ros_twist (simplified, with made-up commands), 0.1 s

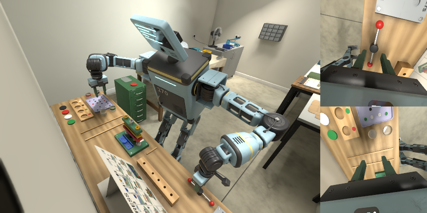R 414 -342 221, -1 -1 -100, -99 11 1, 46. L 385 455 55, 0 0 -100, 99 -14 0, 42. Base. Camera 804 539 761, -62 -54 -58, -68 73 5

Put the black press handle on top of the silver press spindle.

right_twist: {linear: {x: 0.000, y: 0.000, z: 0.000}, angular: {x: 0.00, y: 0.00, z: 0.00}}
right_gripper: {position: 0.046}
left_twist: {linear: {x: 0.003, y: 0.023, z: -0.083}, angular: {x: 0.00, y: 0.00, z: 0.00}}
left_gripper: {position: 0.042}
cmd_vel: {linear: {x: 0.000, y: 0.000}, angular: {z: 0.00}}
